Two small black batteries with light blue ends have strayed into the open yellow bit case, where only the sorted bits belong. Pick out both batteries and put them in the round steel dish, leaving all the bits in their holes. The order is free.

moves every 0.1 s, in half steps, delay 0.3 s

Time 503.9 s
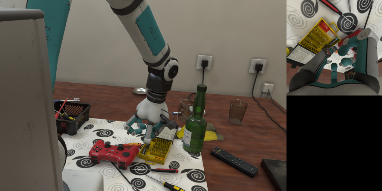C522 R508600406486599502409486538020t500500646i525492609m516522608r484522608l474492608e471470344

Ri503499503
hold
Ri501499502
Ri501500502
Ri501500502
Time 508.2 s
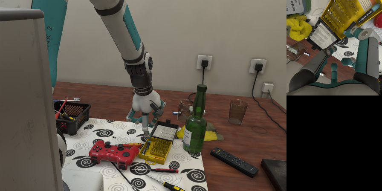C522 R512599431522595521413509549020t500500646i555482644m516522608r484522608l474492608e467471348

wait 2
R500500498
R500510498
R500520498
R502522498
R500520498
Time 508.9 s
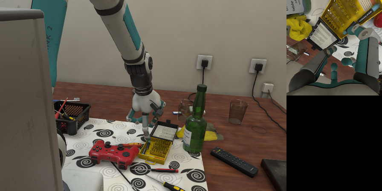C522 R512599430522595521413509549020t500500646i562480646m516522608r484522608l474492608e467471349

R500514498
R500510500
hold
R500504498
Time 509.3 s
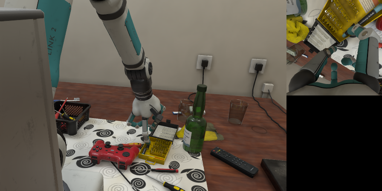C522 R512604430522595521413509549020t500500646i562480646m516522608r484522608l474492608e468472351

R504504498i502502501
R506504498
R508504496
R510504497i502501501
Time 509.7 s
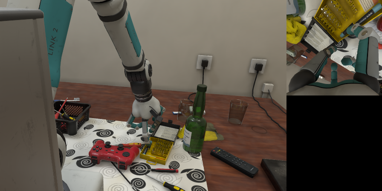C522 R512605430522595521413509549020t500500646i561478646m516522608r484522608l474492608e468473352

R512504497
R510504497
hold
hold
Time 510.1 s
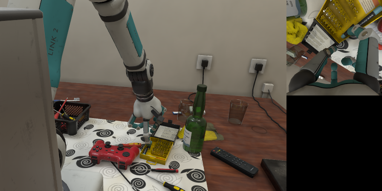C522 R513605430522596520413509549020t500500646i561481646m516522608r484522608l474492608e469473353

R500500498
R498494498
R498488498
R498484496
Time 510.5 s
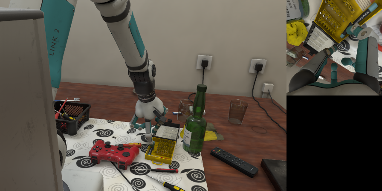C522 R515605430522595521413509549020t500500646i561478647m516522608r484522608l474492608e469473353

R497492490494502502500
R495500484484502505500
R495506484478500505500
R497508484478500505500
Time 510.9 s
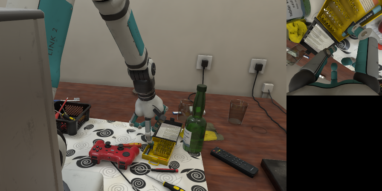C522 R515603430522595521413509549020t500500646i563480647m516522608r484522608l474492608e469472351

R497508484480502505500
R495508484480502505500
hold
hold
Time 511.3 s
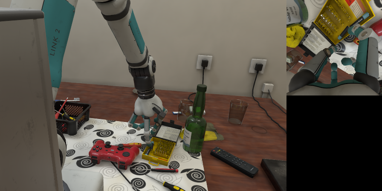C522 R514604426519598507413513548020t500500646i563480647m516522608r484522608l474492608e470473354

hold
hold
R500500498
hold
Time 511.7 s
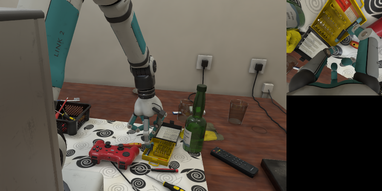C522 R513605424517599498413516548020t500500646i563480647m516522608r484522608l474492608e471475357

hold
hold
hold
hold
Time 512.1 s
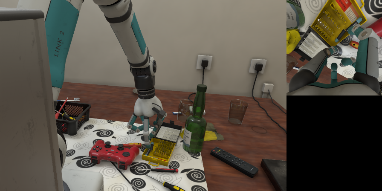C522 R513605424517599498413516548020t500500646i563480647m516522608r484522608l474492608e471475357

hold
hold
hold
hold
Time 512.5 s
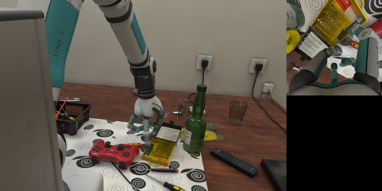C522 R513605424517599498413516548020t500500646i563480647m516522608r484522608l474492608e471475357

hold
hold
hold
hold
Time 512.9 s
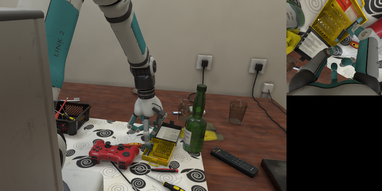C522 R513605424517599498413516548020t500500646i563480647m516522608r484522608l474492608e471475357

hold
hold
Ri504499500
Ri507497500
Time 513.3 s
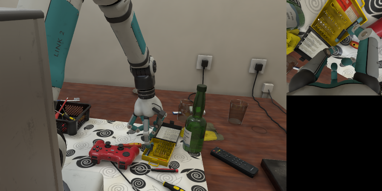C522 R513605424517599498413516548020t500500646i563480647m516522608r484522608l474492608e471475357

hold
hold
hold
hold
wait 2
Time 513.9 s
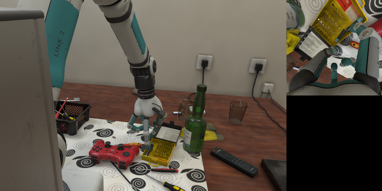C522 R513605424517599498413516548020t500500646i569478647m516522608r484522608l474492608e471475357

hold
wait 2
R506498494496500500500
R513500489492500502500
R515502489494498502500
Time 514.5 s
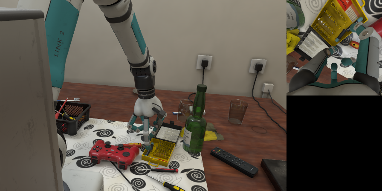C522 R513605424517599498413516548020t500500646i570478647m516522608r484522608l474492608e471475357

R512504493496498500500
R506510494
R500514498498500500500
R500512498
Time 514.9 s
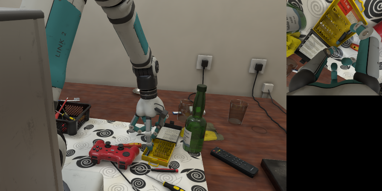C522 R515606422516599494413517546020t500500646i570478647m516522608r484522608l474492608e472476358

R500510498
R500508496
R498506496
R498504496
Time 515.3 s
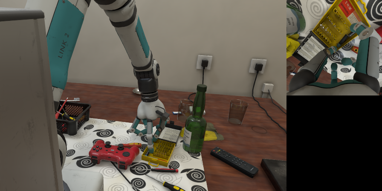C522 R516608422516598492413518546020t500500646i570478647m516522608r484522608l474492608e473477360

R498504498
R498504498
R498502498500502500500
hold
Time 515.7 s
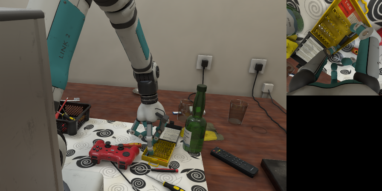C522 R516610422516598493413518546020t500500646i570478647m516522608r484522608l474492608e473477361

hold
hold
R500500498
hold
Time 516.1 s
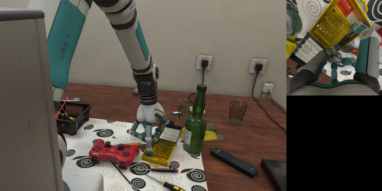C522 R515611421516598492413518547020t500500646i570478647m516522608r484522608l474492608e473477361

hold
hold
Ri490503501
Ri487504501
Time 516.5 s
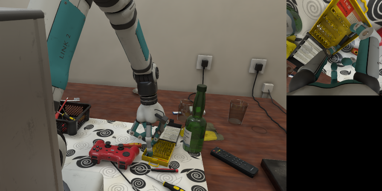C522 R515611421516598492413518547020t500500646i570478647m516522608r484522608l474492608e473477361

Ri487504501
Ri490503500
Ri491503499
Ri489502499
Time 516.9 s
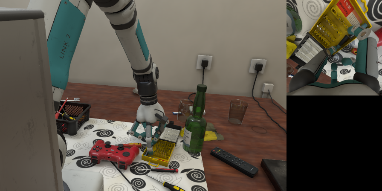C522 R515611421516598492413518547020t500500646i561480648m516522608r484522608l474492608e473477361

Ri488502499
Ri487502499
Ri486502499
hold
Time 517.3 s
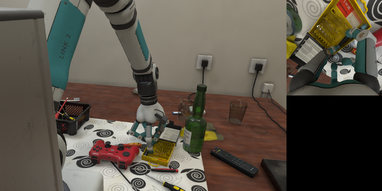C522 R515611421516598492413518547020t500500646i555483648m516522608r484522608l474492608e473477361

hold
R500498500
R500494500
R500490498
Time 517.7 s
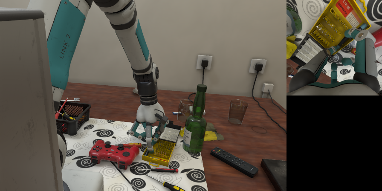C522 R515611421516598492413518547020t500501646i553482648m516522608r484522608l474492608e473477361

R502488498
R502486496
R502486498
R500490498
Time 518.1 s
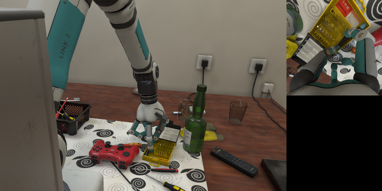C522 R515610422516598492413518547020t500500646i553482648m516522608r484522608l474492608e473477361

hold
hold
hold
R500476500
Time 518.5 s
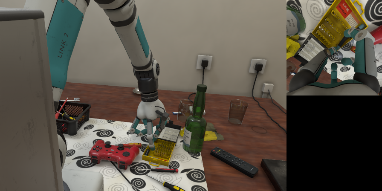C522 R516608421516598492413518547021t500502645i552481648m516522608r484522608l474492608e473476360

R500454504
R499436518
R498428532500502502500
R497434546502514508500
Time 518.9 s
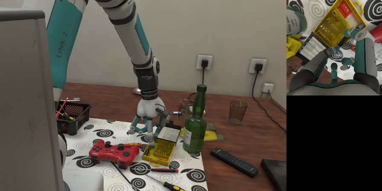C522 R516606422516598492413518547021t500502645i552481648m516522608r484522608l474492608e472476359

R499446554503528512500
R499456560503534516500
R498464564503534516500
R498472568505534516500
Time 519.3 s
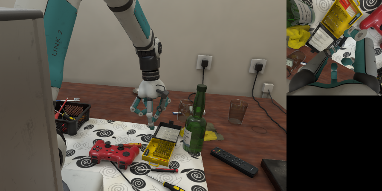C522 R515590430512599492416514553021t500502645i552481648m516522608r484522608l474492608e470474356

R496478570507532514500
R496484572507532514500
R496490572509534515500
R498496572509534515500
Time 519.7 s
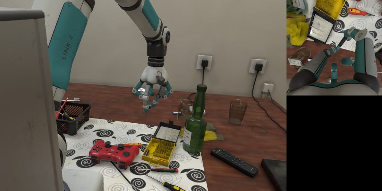C522 R514584443500600493430505571021t500502645i552481648m516522608r484522608l474492608e474479364

R498496572511534513500
R496498572511534513500
R494498572513534511500
R496498572513534511500
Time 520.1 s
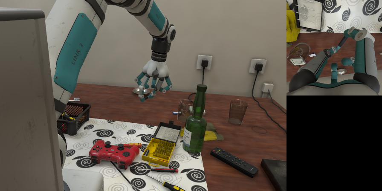C522 R512582459489599500450494586021t500502645i552481648m516522608r484522608l474492608e478486373

R496498572513534511500
R496500572516532509500
R494498572516532507500
R494496572516534507500
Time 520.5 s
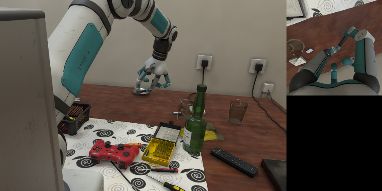C522 R511581478481597514478482596021t500502645i552481648m516522608r484522608l474492608e481492380

R494498572516534507500
R494502572516534505500
R494504572518534503500
R492508572518534503500
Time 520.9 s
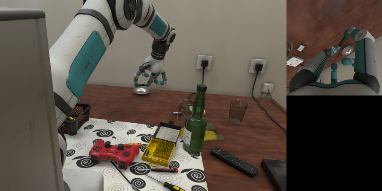C522 R510581495480594528504472596021t500502645i552481648m516522608r484522608l474492608e482499385

R494514570518534503500
R494520570518534501500
R494526568518534499500
R492530566516534497500
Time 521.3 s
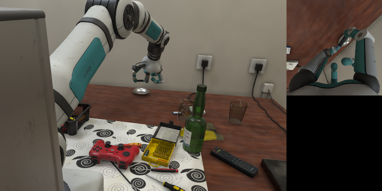C522 R508583510486590542526463589021t500502645i552481648m516522608r484522608l474492608e481504390

R493536562516534497500
R493540560518534497500
R495540554516530495500
R495534546510518495500
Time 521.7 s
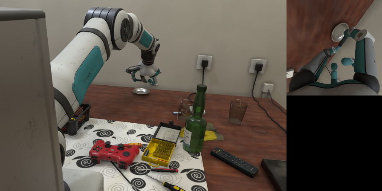C522 R507588525498584554548453574021t500502645i552481648m516522608r484522608l474492608e478512397

R496526534506508498500
R499514516
hold
hold
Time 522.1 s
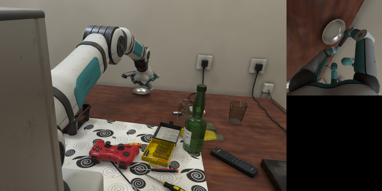C522 R506598539512578561561446558021t500502645i552481648m516522608r484522608l474492608e475524403

R500498498500500498500
hold
hold
hold
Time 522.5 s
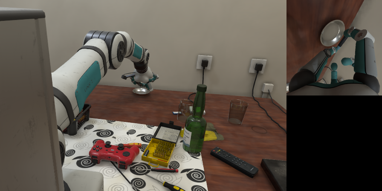C522 R506599540512578562561445557021t500502645i552481648m516522608r484522608l474492608e475527404

hold
hold
hold
hold
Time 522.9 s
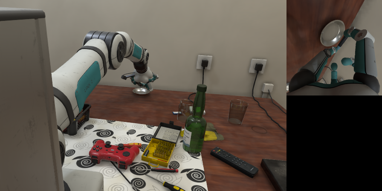C522 R506599540513578562561445557021t500502645i552481648m516522608r484522608l474492608e474528405

hold
hold
hold
hold
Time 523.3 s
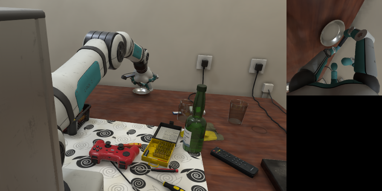C522 R506599540513578562561445557021t500502645i552481648m516522608r484522608l474492608e474527405

hold
hold
R508512506
R515528515
R517540517500502500500
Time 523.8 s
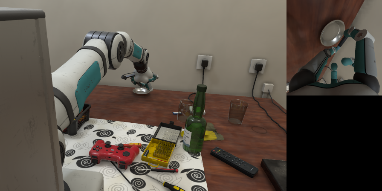C522 R506599540513578562561445557021t500502645i552481648m516522608r484522608l474492608e474527405

R513540515
R508536508
R504526502
R500514500
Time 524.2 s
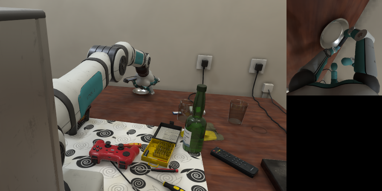C522 R509606544513578561561445557021t500502645i552481648m516522608r484522608l474492608e476538407

R500506498
hold
hold
hold
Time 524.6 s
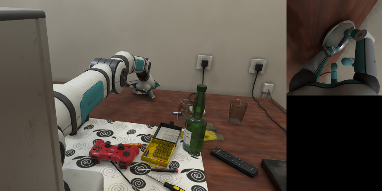C522 R509611545513578562561445556021t500502645i552481648m516522608r484522608l474492608e476547408

hold
hold
R498498494
hold
R500498496
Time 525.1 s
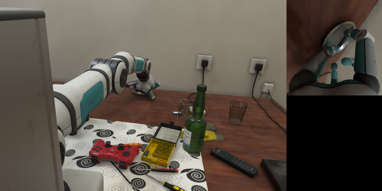C522 R509611545513578562561445556022t500503645i552481648m516522608r484522608l474492608e476547408

hold
hold
hold
Ri510497500
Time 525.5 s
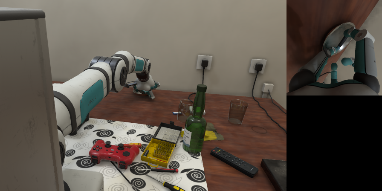C522 R509611545513578562561445556022t500503645i552481648m516522608r484522608l474492608e476546408

Ri513496500
Ri513496499
Ri506498499
Ri501499499
Ri497500500
Ri494501500
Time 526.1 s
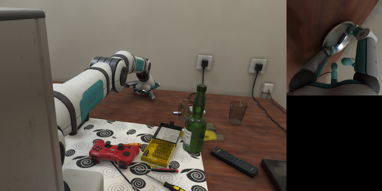C522 R509611545513578562561445556021t500501646i561478648m516522608r484522608l474492608e476546408

Ri494501501
Ri497501501
Ri500500501
Ri501500500
hold
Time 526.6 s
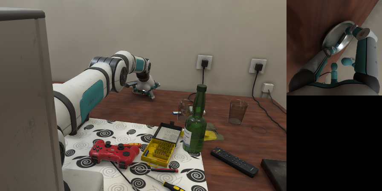C522 R509611545513578562561445556021t500501646i557478648m516522608r484522608l474492608e476546408

R500496496
R498484494
R499466488
R499448478i501501499
R502440464500498502500i502501499
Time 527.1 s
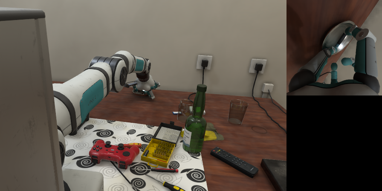C522 R509611545513578562561445556021t500501646i557479648m516522608r484522608l474492608e476546408

R503436454494490504500
R505438446490480503500i502501499
R507444442488472503500
R505448440486468505500
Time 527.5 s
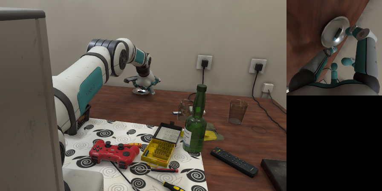C522 R509602540513578562561445557020t500500646i558479647m516522608r484522608l474492608e476530405

R505454438484468505500
R506460434482466503500
R506468430482466503500
R504474426484466503500
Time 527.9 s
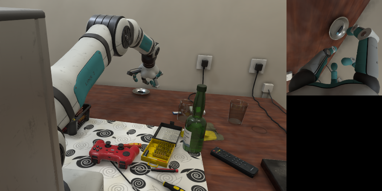C522 R510590528500583556550451571020t500500646i560480647m516522608r484522608l474492608e479516398

R504480426484466501500
R504486424484466499500
R504494424482466497500
R504496424482466497500
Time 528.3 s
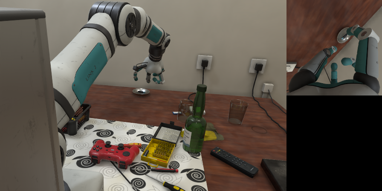C522 R511584515487588546534461585020t500500646i560480647m516522608r484522608l474492608e482508392

R504498424484466497500
R504498422484468495500
R502498424484468493500
R502498424484466493500
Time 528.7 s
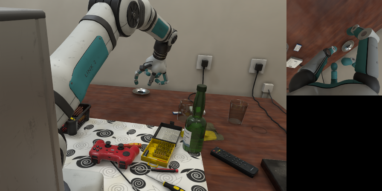C522 R512582497478593529507472596020t500500646i560480647m516522608r484522608l474492608e484502387

R504498424484466493500
R504498424484466491500
R502498424485468489500
R500498424487468489500
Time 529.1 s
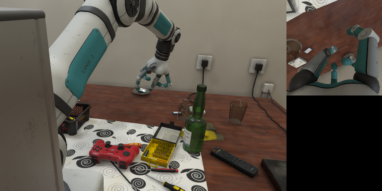C522 R512582480478597513482482597020t500500646i560480647m516522608r484522608l474492608e483496382

R500500424489466489500
R502504424489466489500
R502510426489468487500
R502518428489468487500
